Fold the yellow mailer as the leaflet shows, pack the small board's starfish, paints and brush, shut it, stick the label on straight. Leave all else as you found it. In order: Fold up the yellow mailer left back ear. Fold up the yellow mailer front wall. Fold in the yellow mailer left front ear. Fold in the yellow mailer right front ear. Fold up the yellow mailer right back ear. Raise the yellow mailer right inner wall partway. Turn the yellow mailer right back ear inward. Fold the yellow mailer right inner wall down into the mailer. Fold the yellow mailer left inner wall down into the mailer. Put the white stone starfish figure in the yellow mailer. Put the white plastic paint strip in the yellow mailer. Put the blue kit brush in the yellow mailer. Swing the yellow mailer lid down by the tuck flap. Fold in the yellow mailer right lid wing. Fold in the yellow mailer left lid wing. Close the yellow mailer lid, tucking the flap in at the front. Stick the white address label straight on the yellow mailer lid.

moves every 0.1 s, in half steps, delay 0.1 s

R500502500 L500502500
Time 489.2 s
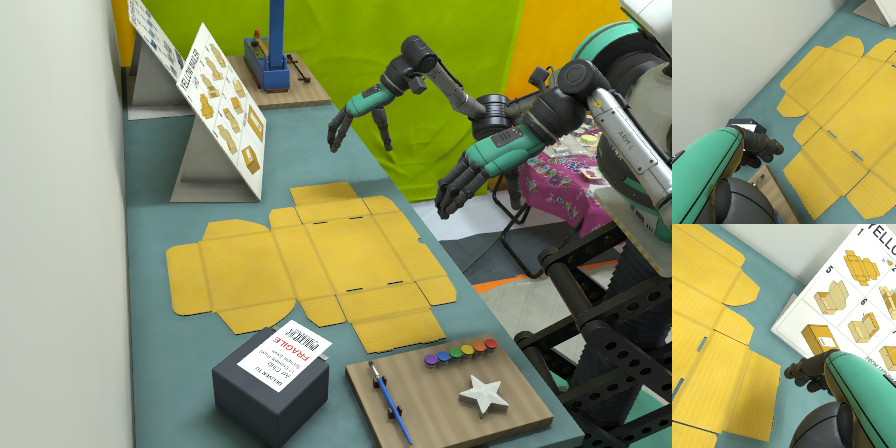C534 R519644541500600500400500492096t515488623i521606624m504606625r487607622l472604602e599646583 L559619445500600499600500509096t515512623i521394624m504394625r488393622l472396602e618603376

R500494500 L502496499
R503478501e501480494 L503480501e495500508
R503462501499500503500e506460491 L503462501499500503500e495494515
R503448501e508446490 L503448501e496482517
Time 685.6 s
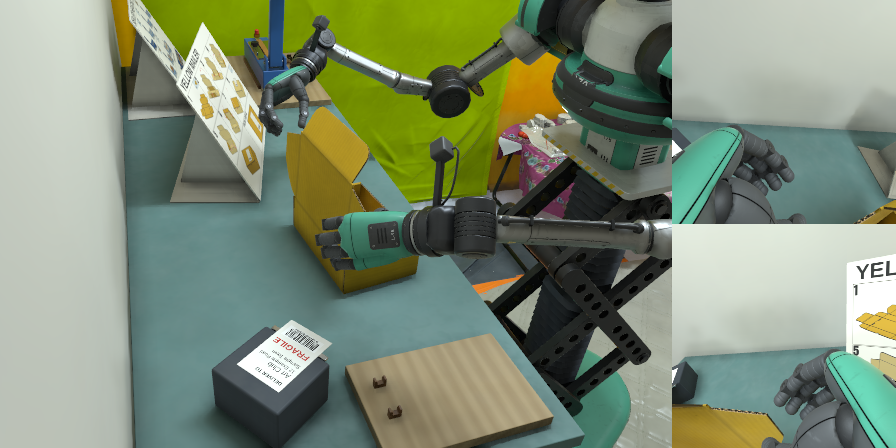C534 R481626525524556421405500470030t515524624i521569625m504569625r487570622l473572609e570631585 L509625435474556578595501531030t515476624i521431626m504430625r488430621l472429609e630597401

R493502485498484504500 L551490498499480503500
R498510482499488503500 L534504512501486502500
R502514477 L510516527501492502500
R505518478500498500500 L492528536
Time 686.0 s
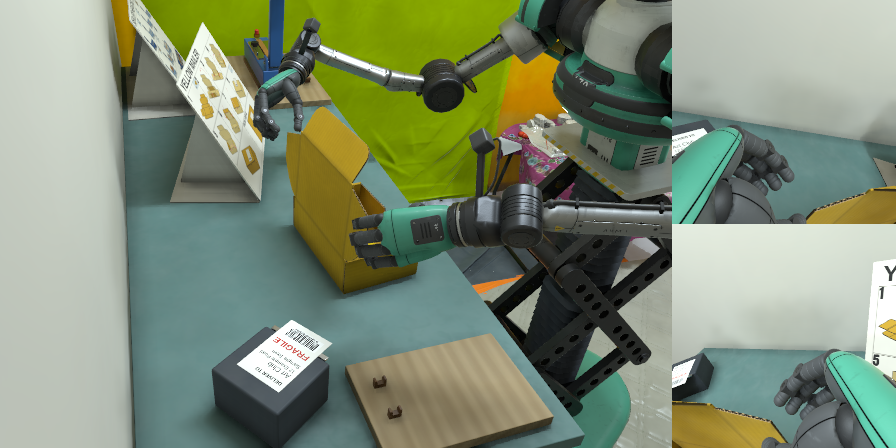C534 R480626521533556424409497459030t515524624i521569625m504569625r487570622l473572609e565626582 L519624435462556574590503544030t515476624i521431626m504430625r488430621l472429609e642590396

R508520476 L483530540
R511520476 L480530539
R511518476 L482528535
R507512486 L491520523
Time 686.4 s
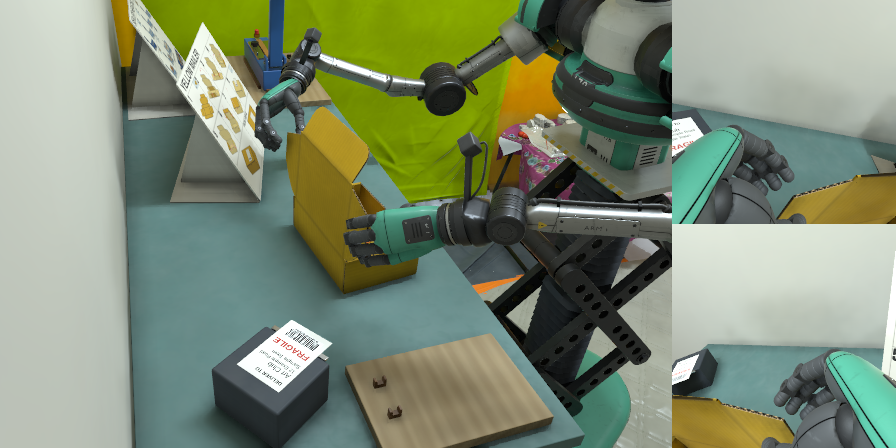C534 R481630516533556424409497458030t515524624i521569625m504569625r487570622l473572609e567628580 L516629443461556573589503545030t515476624i521431626m504430625r488430621l472429609e638592397

L497508509
hold
Rt500503500i500498500m500497500r500497500l500497500 Lt500497500i500504500m500502500r500502500l500503500
Rt500505500i500495500m500495500r500495500l500495500 Lt500495500i500506500m500504500r500504500l500505500
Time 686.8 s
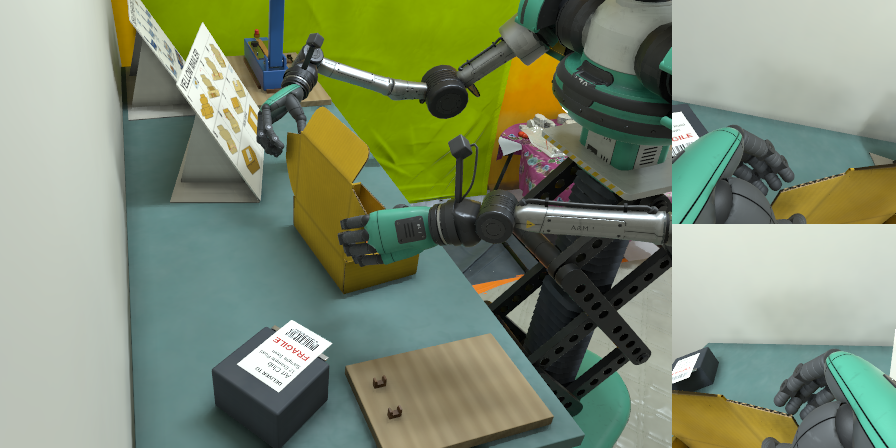C534 R482631514533556424409497458030t515524624i521569625m504569625r487570622l473572609e567629579 L515632445461556573589503545030t515476624i521431626m504430625r488430621l472429609e635594398

Rm500495500r500495500 Li500506500m500504500l500505500
Rt500504500i500495500m500495500r500495500l500495500 Lt500496500i500506499m500504500r500504500l500505500
Rt500504500i500495500m500495500r500495500l500495500 Lt500496500i500506499m500504500r500504500l500505500
Ri500495500m500495500r500495500l500495500 Lt500496500i500506500m500504500r500504500l500505500
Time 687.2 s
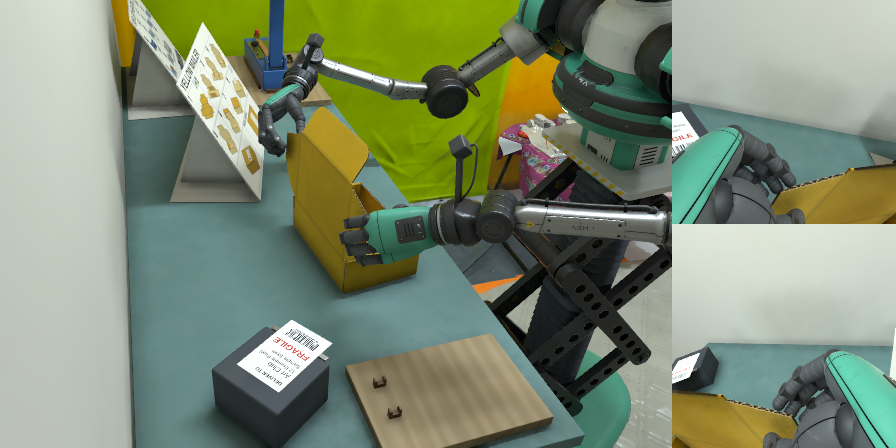C534 R482631514533556424409497458020t515529624i521564625m504564625r487564622l473567609e567629579 L515632445461556573589503545020t515471624i521437626m504435625r488434621l472434609e635594398

Rt500504500i500495500m500495500r500495500l500495500 Lt500496500m500504500r500504500l500504500
Rt500504500i500495500m500495500r500495500l500495500 Lt500496500i500504500m500504500r500504500l500504500
Rt500504500i500495500m500495500r500495500l500495500 Lt500496500i500505500m500504500r500504500l500504500
Rt500504500i500495500m500494500r500495500l500495500 Lt500496500i500505500m500505500r500504500l500504500
